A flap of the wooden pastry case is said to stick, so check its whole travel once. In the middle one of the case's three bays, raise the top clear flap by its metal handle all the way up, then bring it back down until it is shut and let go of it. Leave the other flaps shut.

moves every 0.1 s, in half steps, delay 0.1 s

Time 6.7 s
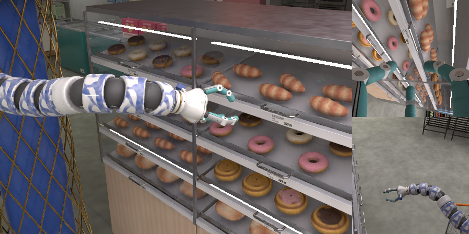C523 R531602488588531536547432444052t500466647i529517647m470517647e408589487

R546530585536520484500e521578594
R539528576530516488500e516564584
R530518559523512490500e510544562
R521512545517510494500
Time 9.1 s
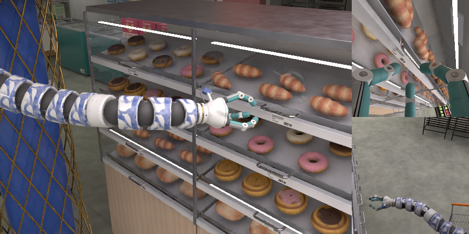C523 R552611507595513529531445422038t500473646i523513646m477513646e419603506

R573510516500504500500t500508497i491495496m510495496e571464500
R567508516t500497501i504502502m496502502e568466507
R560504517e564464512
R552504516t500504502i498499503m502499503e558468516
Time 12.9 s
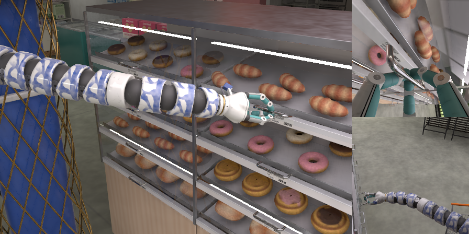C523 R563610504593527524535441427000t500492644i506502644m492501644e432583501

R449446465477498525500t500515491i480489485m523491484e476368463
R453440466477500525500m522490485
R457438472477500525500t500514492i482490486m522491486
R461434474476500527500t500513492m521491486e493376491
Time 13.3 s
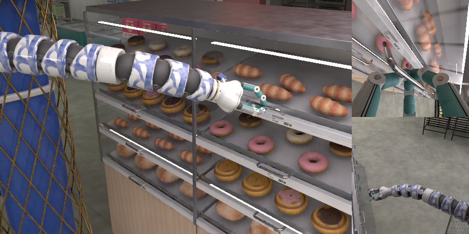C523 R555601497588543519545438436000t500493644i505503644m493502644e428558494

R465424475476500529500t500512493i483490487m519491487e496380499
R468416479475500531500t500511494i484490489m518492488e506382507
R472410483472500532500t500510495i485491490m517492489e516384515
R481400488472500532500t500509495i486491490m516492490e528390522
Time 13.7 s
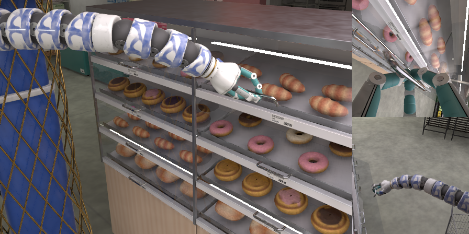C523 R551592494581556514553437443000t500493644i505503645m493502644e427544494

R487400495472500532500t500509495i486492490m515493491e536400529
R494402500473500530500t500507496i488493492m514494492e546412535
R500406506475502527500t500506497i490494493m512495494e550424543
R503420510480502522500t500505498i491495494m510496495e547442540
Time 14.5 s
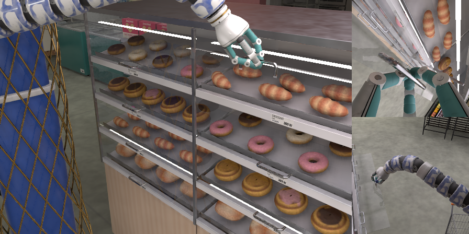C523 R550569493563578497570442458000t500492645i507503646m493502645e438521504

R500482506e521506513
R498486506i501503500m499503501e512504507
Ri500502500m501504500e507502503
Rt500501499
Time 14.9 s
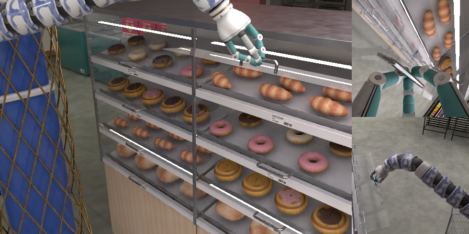C523 R550567493561579496571443459006t500489647i510505647m489502647e441521506

Ri499501500m502505500
hold
R497498503i498501499m503506499
Ri499500499
Ri499499499m504507499
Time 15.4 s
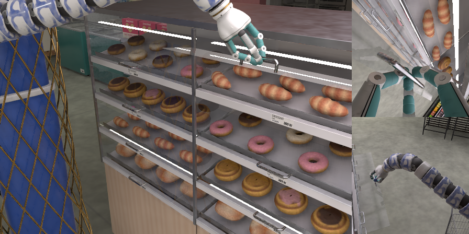C523 R550566493561579496571443459006t500489647i510506647m489502647e441521507

Ri499499500m504507500
Rt500501499m505508500
R499494504i498499500
R500492504i498498499e507496503
R502488507499500502500t500501500m505508499e510502506
R503484508e515504510
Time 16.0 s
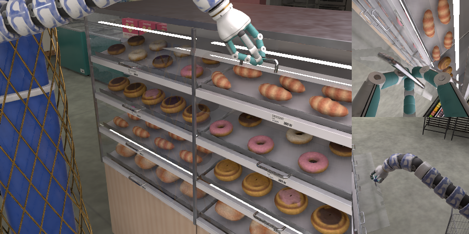C523 R550567493561579496571443459006t500490646i510506647m490503647e441522507

R503484508m506509499e517508511
R499498504e500494500
Ri498499499m508510498e497488497
Rt500503499
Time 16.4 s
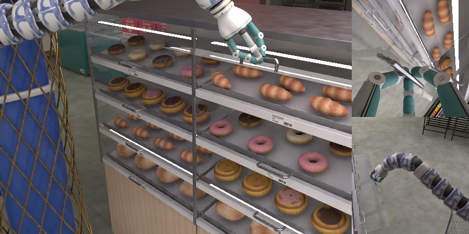C523 R550566493561579496571443459006t500489647i509505647m489503647e442522507

R497498501m508511498
Rm509511498
R499496504i498498499
R499498502m510510498
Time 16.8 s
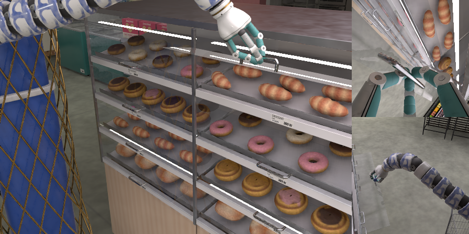C523 R550566494561579496571443459005t500490647i509506647m489504647e442522507

R497506501501500496500m510510498
R494518498503500493500i497498498
R490536494509500488500
R488554491515500482500t500499500m509509498
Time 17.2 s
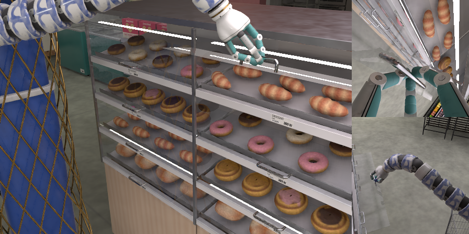C523 R549569493563578497570442458004t500491646i510506647m491506647e440528505

R490568492520500476500
R491582494524500473500e438588445
R499590504528500468500i496498498
R503600508531500465500m507509498e431558445
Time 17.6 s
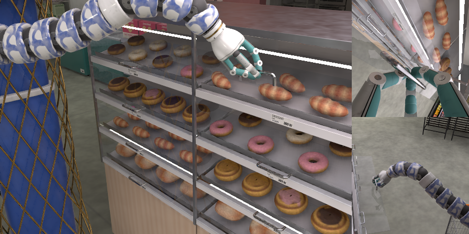C523 R549577492570571504564439452004t500490646i509505646m492505646e436543502

R511608515532500463500i497498499e445574455
R520600521532500463500e463582473
R530592529529500464500m508508498e485612488
R534582533528500468500i499499500e500628504
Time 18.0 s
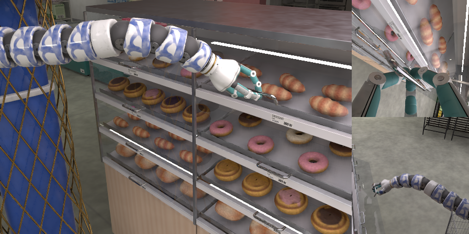C523 R552596495584552516551438441004t500490646i507504646m491506647e427557494

R539570537525500469500t500498500i502501500m507508498e509632521
R542564540524502471500i503502500m506509498e520634531
R546556542524502473500i503502500e526632543
R544548541520500476500i503502501m506509499e534622544
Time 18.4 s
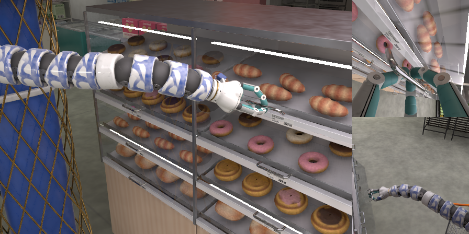C523 R557605500590538522542439432005t500488646i508505646m491506646e428572496

R540542539518500477500m506509500e534608544
R537534536514500480500
R534526535514500482500m504509500
R531520531513500484500
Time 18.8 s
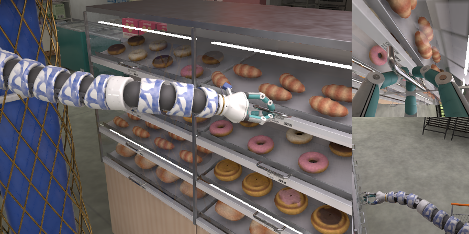C523 R564611505594525525535442426006t500488646i511506647m492506645e432589503

R524512527510500487500m502509501
R518504520506502490500
R513502516505502493500m500508502
R512500513504500495500m499508502
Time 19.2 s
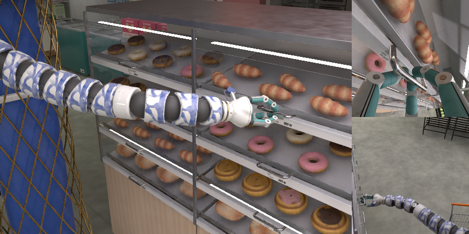C523 R568613509595516526530444423007t500488646i511506647m493507646e437597509

R510500513502500494500
R509500510502500494500m499507501
R506498511m499506501
R505498509m499505501
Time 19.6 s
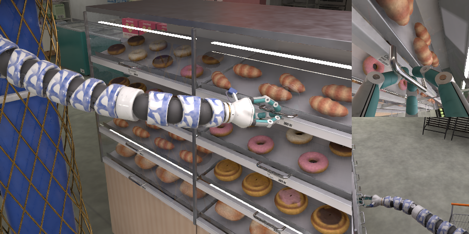C523 R570614510596514526529445422008t500488646i511506647m491509647e438597510

R505496509501500498500m499504501
R503496508t500499501m499503501
R502498507m499502501
R500498504
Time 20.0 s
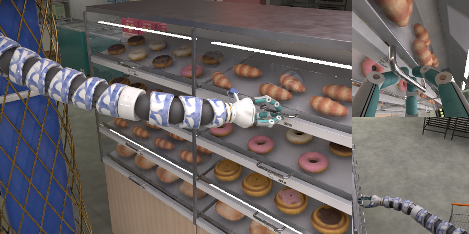C523 R571614511596512526528445421009t500488646i511506647m490509647e439597511

R500498506m500502501
R502498507
Rm500501500
R502498507
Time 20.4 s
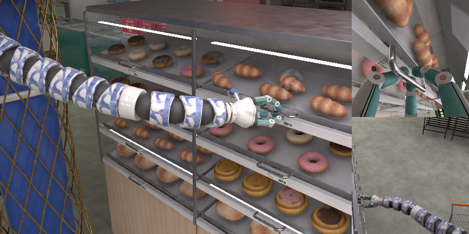C523 R571614512596512526528445421009t500488647i511506647m489508648e440596511

R502500507
R502500507m500501499
R503500508t500498501
R503500510m500501500
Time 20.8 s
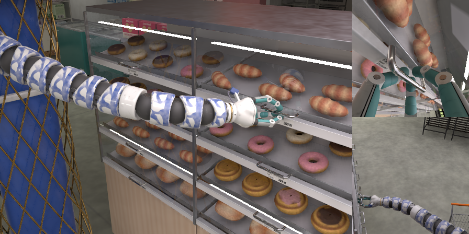C523 R572614511596512526528445421008t500489646i511506647m489507646e440595511

Rm500501500
Rt500497501
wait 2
R496500505t500487501i507504500m492505500
R491498501t500474501i516509500m482511500e494498489
R489500500t500471500m480512500e492500488
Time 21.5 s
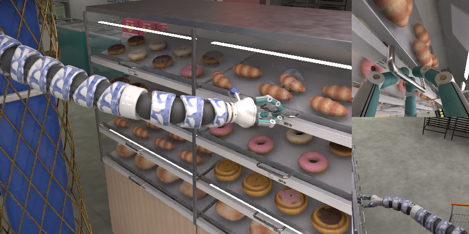C523 R572613511596512526528445421014t500486645i513507646m487508646e440595511

R487502499t500474500e491504490
R488504504t500482500m496502500
R489504506t500489501m502498500
R490504505t500496502
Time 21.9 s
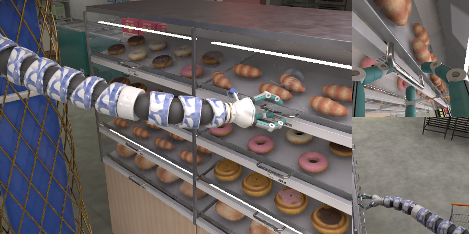C523 R570613510596512526528445421052t500462645i526515647m470518646e439596510

R488502502t500509501
R487498499t500513501
R486496499t500500501i509506500m491505500
R479494498t500495500
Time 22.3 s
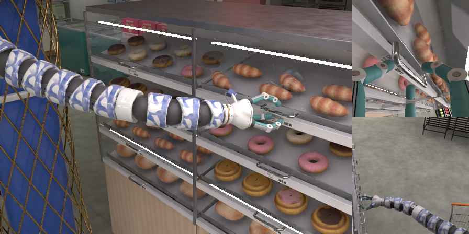C523 R569614511596513526528445421049t500464646i526515647m473515646e437598510

R470494495i508505500
R455492493500498500500m496502500e461536495
R441492487
R429490485
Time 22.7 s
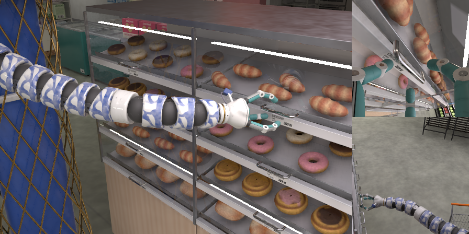C523 R565613510596513526528445421065t500459647i535520647m465520646e433600509

R417486480
R407486474
R399484473
R396488474
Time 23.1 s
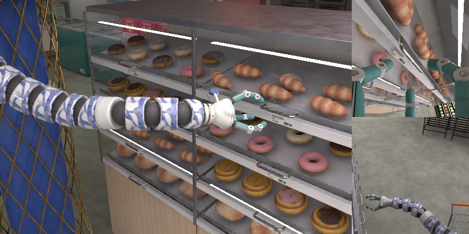C523 R553612506596513526529445422066t500459646i535521647m464520646e423610511

R408488477
R427492482
R456494491
hold
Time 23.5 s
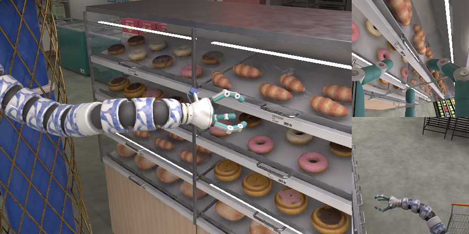C523 R538610502596513526528445421066t500459646i535521647m464520646e414618514

R492496503
hold
hold
hold
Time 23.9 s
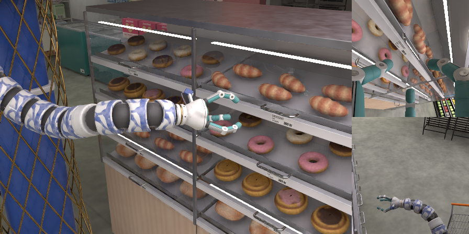C523 R536610501596513526529445421066t500459646i535521647m464520646e412619514

hold
hold
R501498503
hold
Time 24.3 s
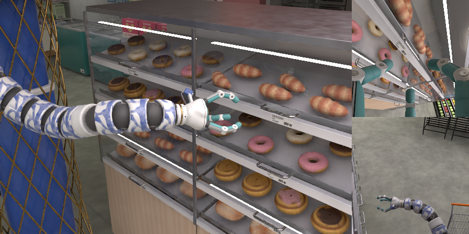C523 R536610502596513526529445421066t500459646i535521647m464520646e412619514

hold
R501498503
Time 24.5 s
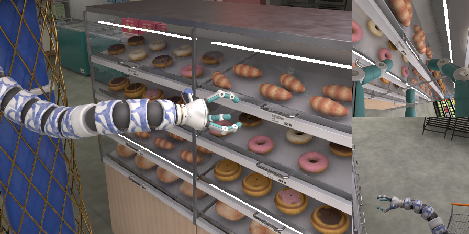C523 R536610501596513526529445421066t500459646i535521647m464520646e412619514

hold
hold
hold
hold
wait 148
done
